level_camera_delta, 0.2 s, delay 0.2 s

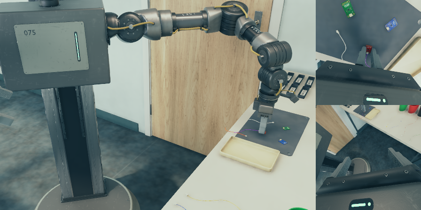R -354 351 643, 73 59 35, 38 8 -92, 110. L 380 628 970, 0 100 0, -38 0 -93, 15. Camera 645, 0 48 88, 100 0 0

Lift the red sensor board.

R500500500 L500506501
